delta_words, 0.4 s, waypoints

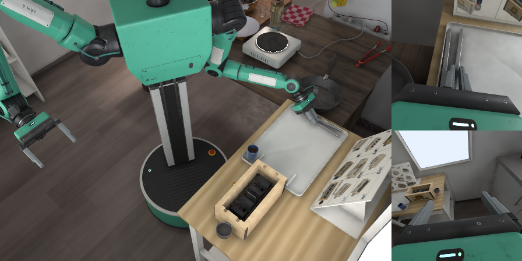R -482 815 589, 69 40 -60, -66 1 -75, 110. L 485 1221 1002, 52 68 -51, -71 1 -71, 9. Base. Camera 1242, -5 78 62, 100 6 0

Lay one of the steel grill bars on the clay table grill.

R right 0 tipaway 0 L left 21 up 47 near 26 cw 7 tipright 1 close 9 B500500500
